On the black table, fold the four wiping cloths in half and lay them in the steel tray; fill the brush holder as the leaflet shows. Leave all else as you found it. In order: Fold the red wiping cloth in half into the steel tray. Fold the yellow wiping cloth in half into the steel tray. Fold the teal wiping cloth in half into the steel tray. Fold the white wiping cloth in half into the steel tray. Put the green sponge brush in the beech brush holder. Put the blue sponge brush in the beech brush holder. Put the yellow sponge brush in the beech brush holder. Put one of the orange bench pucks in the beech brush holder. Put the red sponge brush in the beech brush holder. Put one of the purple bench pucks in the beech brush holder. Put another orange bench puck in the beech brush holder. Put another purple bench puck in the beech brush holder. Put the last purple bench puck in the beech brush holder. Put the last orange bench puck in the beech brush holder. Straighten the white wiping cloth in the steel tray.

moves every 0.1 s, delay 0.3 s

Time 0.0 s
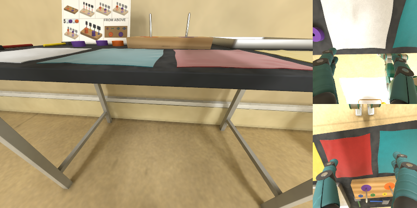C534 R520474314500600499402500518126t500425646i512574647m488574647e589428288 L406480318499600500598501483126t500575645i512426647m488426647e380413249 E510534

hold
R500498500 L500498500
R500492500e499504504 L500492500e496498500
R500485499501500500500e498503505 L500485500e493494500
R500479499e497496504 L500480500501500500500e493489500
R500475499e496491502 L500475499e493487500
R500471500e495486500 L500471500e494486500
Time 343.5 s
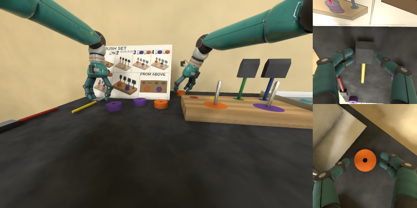C520 R533535398475589538583500555072t500455646i512544647m488544647e570478305 L431536369497599485599500483055t500536646i512464647m488465646e423466305 E500520

L500502500
L500503500
hold
L500500500
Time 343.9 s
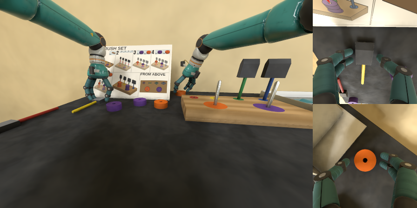C520 R533535398475589538583500555072t500455646i512544647m488544647e570478304 L431537369497599485599500483055t500536646i512464647m488465646e423466305 E500520

hold
Lt500501499
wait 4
L501499500
hold
hold
hold
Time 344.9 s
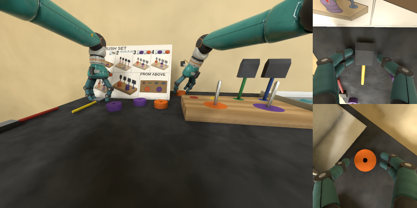C520 R533535398475589538583500555072t500455646i512544647m488544647e570478305 L431537369497599485599500483056t500537645i512464646m488465646e423467305 E500520

hold
R500501500
R500502500
R500503500
R500503500
R500503500
R500502500
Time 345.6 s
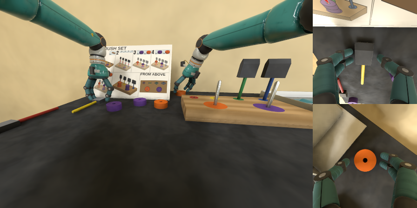C520 R533535398475589538583500555072t500455646i512544647m488544647e570478304 L431537369497599485599500483056t500537645i512464646m488465646e423467305 E500520

R500502500
R500503500
R500503500
R500502500
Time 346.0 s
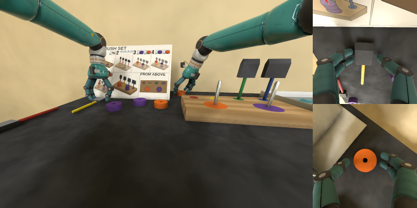C520 R533536398475589538583500555072t500455646i512544647m488544647e570478304 L431537369497599485599500483056t500537645i512464646m488465646e423467305 E500520

R500502500
R500502500
R500502500
R500503500
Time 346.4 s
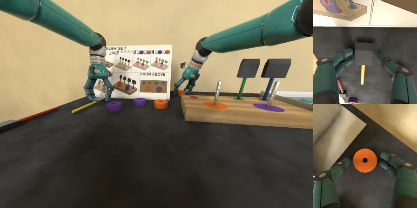C520 R533537398475589538583500555072t500455646i512544647m488544647e569479304 L431537369497599485599500483056t500537645i512464646m488465646e423467305 E500520

R500504500
R500500500m500501500
hold
hold
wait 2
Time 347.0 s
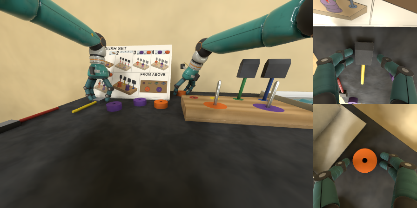C520 R533538398475589539583499555072t500455646i512544647m488544646e569479305 L431537369497599485599500483056t500537645i512464646m488465646e423467305 E500520

hold
hold
R499499500
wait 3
Rt500505500i500495500m500495500 Lt500495500i500505500m500505500
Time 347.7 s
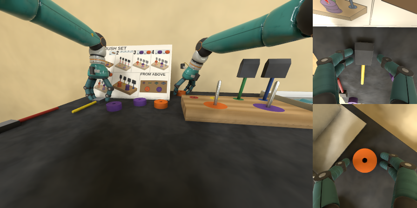C520 R533538398475589538583500555073t500455646i512544647m488544646e569479305 L431537369497599485599500483056t500537645i512464646m488465646e423467305 E500520

hold
Rt500505500m500495500 Li500505500
Rt500505500i500495500m500495500 Lt500496500i500505500m500505500
Rt500505500i500495500m500495500 Lt500496500i500505500m500505500
Rt500505500i500495500m500495500 Lt500496500i500505500
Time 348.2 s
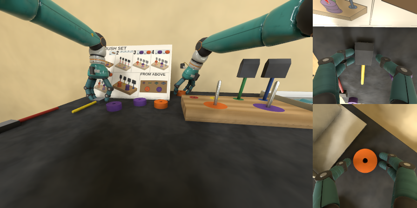C520 R533538398475589538583500555065t500458646i512541647m488541646e569479304 L431537369497599485599500483049t500534645i512468647m488468646e423467305 E500520

Rt500505500i500495500m500495500 Lt500496500i500505500m500505500
Rt500505500i500495500m500495500 Lt500496500i500505500m500504500
Rt500505500i500495500m500495500 Lt500501500i500505500m500505500
Rt500501500i500499500m500499500 Lt500497499i500502499m500502499
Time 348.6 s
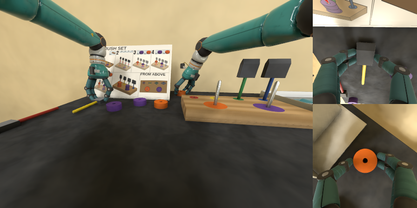C520 R533538398475589538583500555055t500464646i512536647m488536646e569479304 L431537369497599485599500483040t500530645i512473646m488473646e423467305 E500520

Rt500507499i500495499m500496500 Lt500490497i500506498m500506498
Rt500513497i500490498m500491498 Lt500483495i500509497m500509497
Rt500518495i500486497m500487497 Lt500483495i500511497m500511497
Li500512497m500512497
Rt500518495i500485497m500486497
Rt500517496
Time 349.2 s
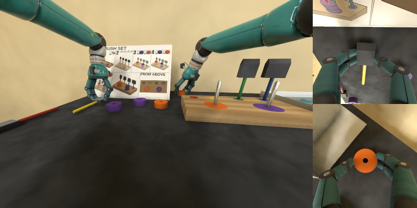C520 R533538398475589538583500555048t500467645i512533647m488532646e569479304 L431537369497599485599500483035t500527645i512475646m488475646e423467305 E500520

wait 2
R502491497 L500493499
R503481494 L500485499501500500500
R505471490 L501476498503500500500
R506466485 L502471496505500499500
R506466481 L505470495508500498500
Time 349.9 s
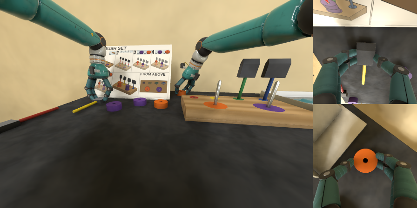C520 R533537397475589538583500555048t500468645i512533647m488532646e570478304 L431536369497599485599500483035t500527645i512476646m488475646e423466305 E500520

R504470478 L507472494512500498500
R504473475 L509473494514499498500
R504473474e526483488 L510474493515499497500
R504476472e524483488 L512476493516500497500
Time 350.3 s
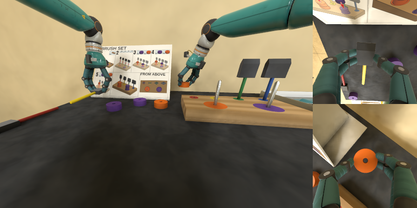C520 R535523391475589539584499555048t500468645i512533647m488532646e582472302 L432524367498600493599500483035t500527645i512476646m488475646e413455301 E500520

R503477471 L513477493516500497500
R503480469499501500500 L515480494516500497500
R503482467500503500500 L516482495516500497500
R504484465500503500500 L517484496516500497500
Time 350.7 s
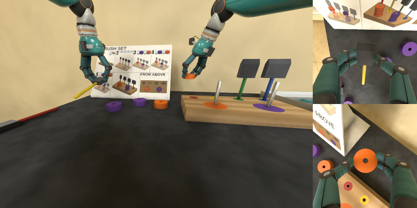C520 R537510378475589539584499555048t500468645i512533647m488532646e596464295 L438512365502598519599501485035t500527645i512476646m488475646e398441290 E500520

R504484464499503500500 L518485496516500497500
R504485464499503500500 L519485496516500497500e495489490
R505486464500503501500e519487481 L519486496516500497500
R510489465499503500500e519486479 L520487497516500498500
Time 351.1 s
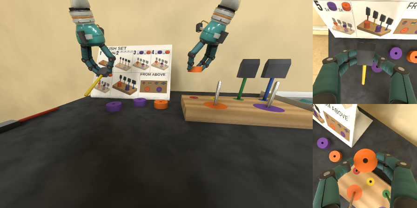C520 R538503365477589540585499552048t500468645i512533647m488532646e604461290 L444504363505592540599501485035t500527645i512476646m488475646e393437286 E500520

R515490467499504500500 L523488497516500498500
R522495470499506500500 L527490497516500497500
R528498472499507500500 L529491497516500497500
R532499473500507500500 L530490497516500497500
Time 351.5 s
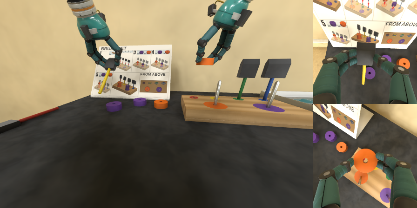C520 R542496348479589541588499547048t500468645i512533647m488532646e614454279 L454497362508577563599501486035t500527645i512476646m488475646e393432282 E500520

R533500473500507500500 L531490497517500497500
R534500474499508500500 L531491497516500497500
R534500475499508500500 L532492497515500497500e522506516
R534501478500507500500 L534493496514500498500e529504517
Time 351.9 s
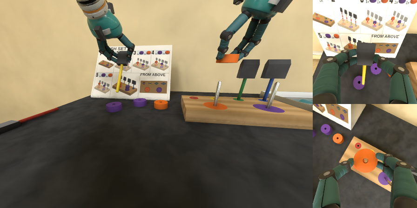C520 R553496337483589543592499539048t500468645i512533647m488532646e622453268 L465493361510562578599501486035t500527645i512476646m488475646e396434285 E500520

R534501480500507500500 L537494495512500498500e533506518
R534501484500507500500 L540495494510500499500e536507518
R535502487499507500500 L542497494508500499500e541505516
R535503488499507500500 L543499493507500499500e545506514
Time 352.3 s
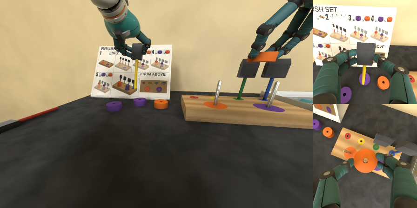C520 R568495326488589544596499528048t500468645i512533647m488532646e630448250 L479489360512542590599500487035t500527645i512476646m488475646e405436293 E500520

R534503488500507500500 L543499493507500499500e544508512
R534502488500507500500 L543497493507500499500e544507508
R534503488500507500500 L543498493507500499500e545506506
R533503488500507500500 L543499492506500499500
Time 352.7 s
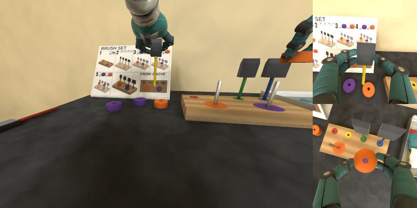C520 R583496319493589545599500517048t500468645i512533647m488532646e632444233 L497487358512530595599500487035t500527645i512476646m488475646e423439300 E500520

R532501490500506500500 L543498492506500499500
R529502492500506500500 L543501493504500499500e543508497
R525502493500505500500e498499485 L543502494502500500500e546499491
R522502494500505499500 L543502494502500500500e544499488
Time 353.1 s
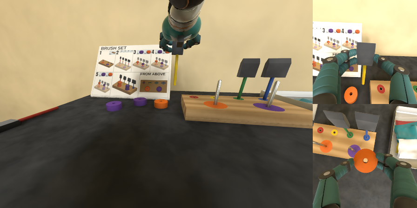C520 R600497313498589546600500505048t500468645i512533647m488532646e630439217 L518485355512519597599500488035t500527645i512476646m488475646e447443302 E500520

R521502495500505499500 L542503493e542506488
R520501496500505500500 L541505493e540502484
R518502497500504500500 L539507494e537504483
R515500497500504500500 L531506495500501500500e528507487
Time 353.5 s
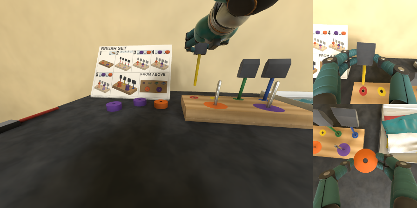C520 R609498311501589546600500498048t500468645i512533647m488532646e629439212 L535487352512516598599500488035t500527645i512476646m488475646e463444299 E500520

R510501498500503500500 L521509496
R504501499 L510505498
hold
hold
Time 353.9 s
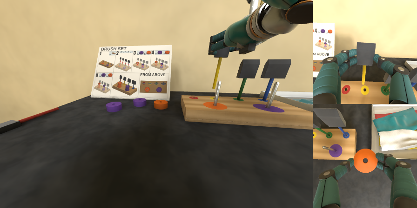C520 R618499309504589546600500492048t500468645i512533647m488532646e628439209 L552490350512516598599500488035t500527645i512476646m488475646e479447292 E500520

hold
L500502500
L499504499
L498507499
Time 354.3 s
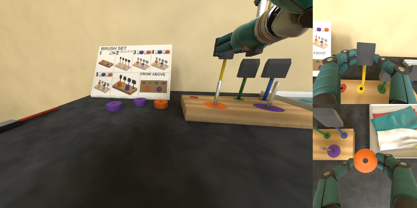C520 R619499309505589546600500490048t500468645i512533647m488532646e628438209 L554490349512516598599500487035t500527645i512476646m488475646e481448291 E500520

R500499500 L497509499e503499498
L497510498e504498497
L497509498e504498497
L497507499
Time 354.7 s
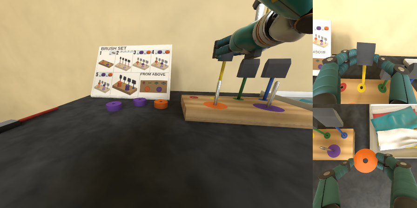C520 R619499309505589546600499491048t500468645i512533647m488532646e628438209 L553493349512516598599500487035t500527645i512476646m488475646e481449291 E500520

L498505500
hold
L499501500
hold
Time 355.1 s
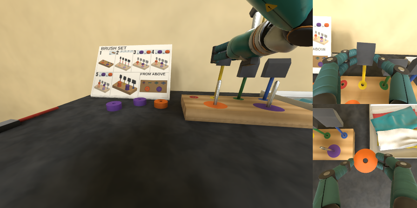C520 R619499309505589546600499491048t500468645i512533647m488532646e628438209 L552496348513516598599500487035t500527645i512476646m488475646e482448291 E500520

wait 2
L500501500
L499502500
L499503500
L500503500
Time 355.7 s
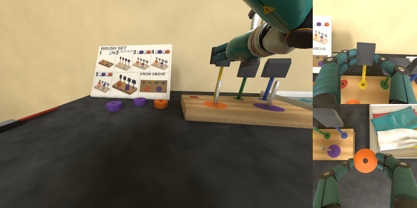C520 R619498309505589546600499491048t500468645i512533647m488532646e628438209 L552497348512516598599500487035t500527645i512476646m488475646e482448291 E500520

L501503500
L500503500
L500504500
L500505500
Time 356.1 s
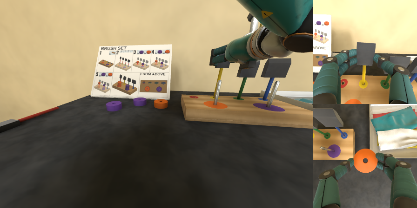C520 R619498309505589546600499491048t500468645i512533647m488532646e628438209 L552498348512516598599500487035t500527645i512476646m488475646e482449291 E500520

L500506500
L500506500
L500506500
R500500500 L500506500
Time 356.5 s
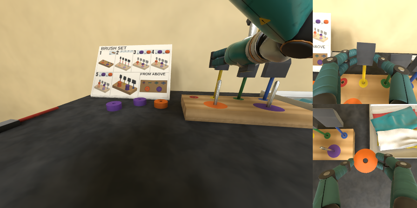C520 R619499309505589546600499491048t500468645i512533647m488532646e628438209 L552500348512516598599500488035t500527645i512476646m488475646e483450291 E500520

L500505500e503501498
L500505500e505498496
L500505500e505498496
L500506499e506499496
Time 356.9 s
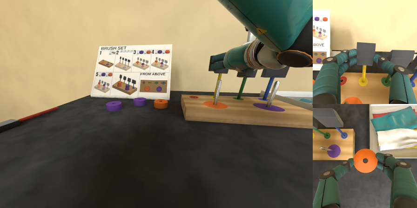C520 R619499309505589546600500491048t500468645i512533647m488532646e628438209 L552503348512516598599500488035t500527645i512476646m488475646e484452291 E500520

L500504500
L500504500
L500503500
L500504500
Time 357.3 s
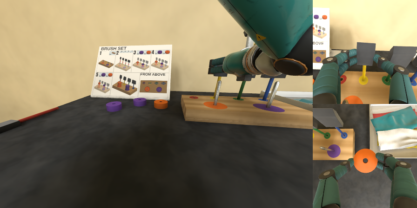C520 R619499309505589546600500491048t500468645i512533647m488532646e628438209 L552505348512516598599500488035t500527645i512476646m488475646e485452289 E500520

L500505500
L500500500
hold
hold
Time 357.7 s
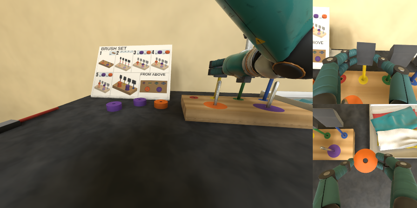C520 R619499309505589546600499490048t500468645i512533647m488532646e628438209 L552506349512515598599500488035t500527645i512476646m488475646e486453289 E500520

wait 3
Lt500489498i500509498m500509498
Lt500497499i500503499m500503499
Lt500501500i500499500m500499500
Lt500502500i500498500m500498500
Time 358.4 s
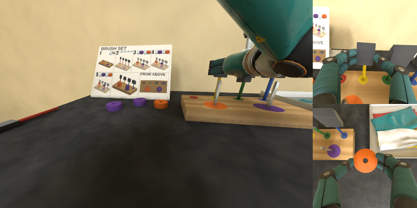C520 R619499309505589546600499491048t500468645i512533647m488532646e628438209 L552506348512516598599500488035t500527645i512476646m488475646e486452289 E500520

Lt500503500i500496500m500496500
Lt500504500i500495500m500495500
Lt500506500i500493500m500493500
Lt500503500m500495500
hold
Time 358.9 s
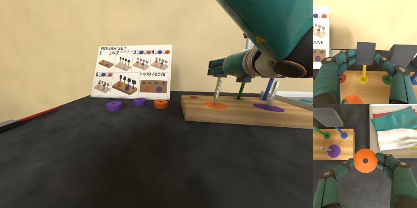C520 R619499309505589546600499491048t500468645i512533647m488532646e628438209 L552506348512516598599500488041t500530645i512473646m488472646e486452289 E500520

hold
hold
Lt500501500
hold
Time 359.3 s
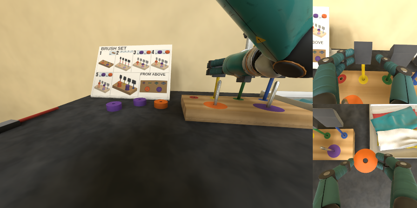C520 R619499309505589546600499491048t500468645i512533647m488532646e628438209 L552506348512516598599500488050t500534645i512467646m488467646e486452289 E500520

hold
hold
hold
hold
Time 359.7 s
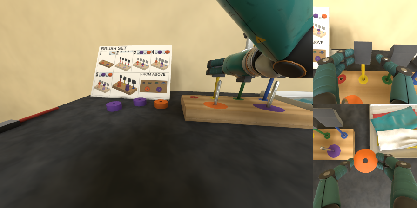C520 R619499309505589546600499490048t500468645i512533647m488532646e628438209 L552506348512516598599500488051t500535645i512467646m488467646e486452289 E500520

L499494491
L496488483499500500500
L489481481495499499500t500499500
L480477484490498498500
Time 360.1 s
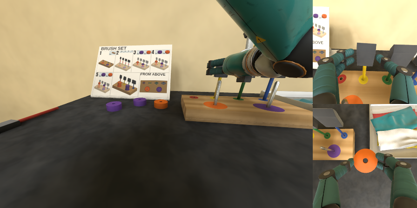C520 R619499309505589546600499491048t500468645i512533647m488532646e628438209 L552506348512516598599500488051t500535645i512467646m488467646e486452289 E500520

L473475491486498497500
L469477497484498496500t500500501
L469483498484496493500t500496500i500503500m500503500
L470489498486493491500t500499500i500502500m500501500
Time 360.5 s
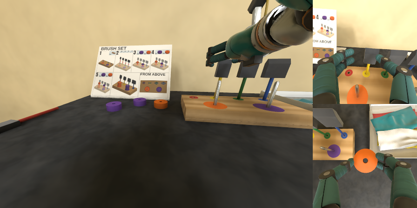C520 R619499309505589546600500491048t500468645i512533647m488532646e628438209 L544495340512528595599496489051t500534645i512467646m488467646e476439291 E500520

L470495498488491489500t500495499i500504500m500504500
L470498498490491488500t500501500i500501500m500500501e469496507
L469499498490490488500t500501500i500499500e469495505
L469498497490490488500i500499500m500499500
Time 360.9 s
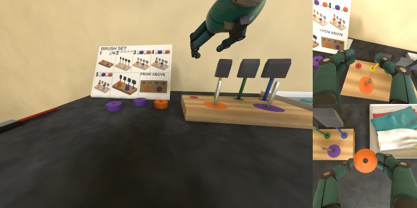C520 R619499309505589546600500491048t500468645i512533647m488532646e628438209 L532490339509545589599483498047t500532645i512468646m488468646e463433295 E500520

L470498497490490488500
L470499498490490488500
L469499498490490488500
L469499498490490488500
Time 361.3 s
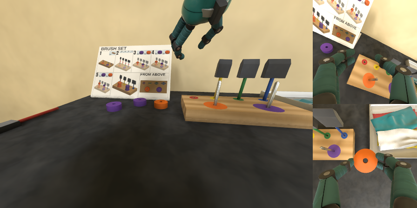C520 R619499309505589546600500491048t500468645i512533647m488532646e628438209 L517490337506558581592464518047t500533645i512469646m488468647e445432298 E500520

L469499498490490488500
L470498498490490488500e463501495
L470499497490490488500e464501493
L470500497491489488500
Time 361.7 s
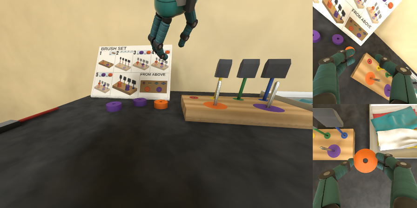C520 R619499309505589546600500491048t500468645i512533647m488532646e628438209 L503490336506568573580452538047t500533645i512469646m488468647e428433298 E500520

L472502497492487490500
L472506497492486492500
L473505496493485492500
L473506496493484492500
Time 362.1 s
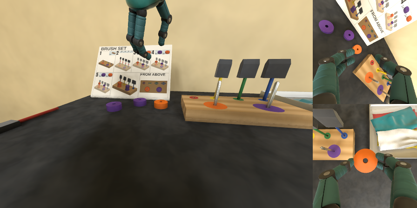C520 R619499309505589546600500491048t500468645i512533647m488532646e628438209 L492490334508575565565446554047t500533645i512469646m488468647e416434296 E500520

L473506496493484493500e482502492
L473506497494485493500e480501490
L473505497494485492500
L472506496493484492500
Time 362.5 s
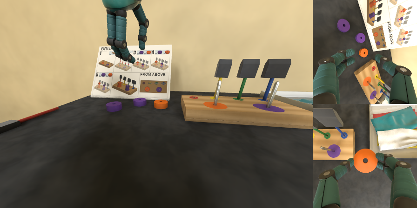C520 R619499309505589546600500491048t500468645i512533647m488532646e628438209 L480492332503582558543447573047t500533645i512469646m488468647e406437293 E500520

L472506496493484493500
L473506497493485493500
L473506497493485492500
L472506496493485492500
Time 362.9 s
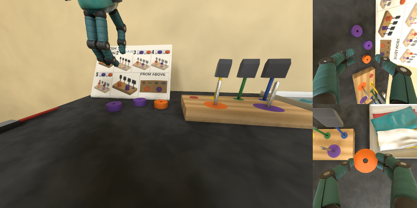C520 R619499309505589546600500491048t500468645i512533647m488532646e628438209 L468495330500587550518451585047t500533645i512469646m488468647e396438288 E500520

L472506496494485493500
L472506497494484493500e481501482
L472506497493484493500
L473506496493485492500
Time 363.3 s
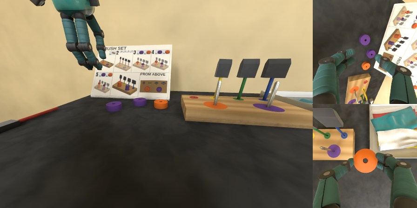C520 R619499309505589546600500491048t500468645i512533647m488532646e628438209 L455498328501591541492460591047t500533645i512469646m488468647e387441282 E500520

L472507496493485492500
L472507496494484493500
L473510494495483495500
L473512492496483496500
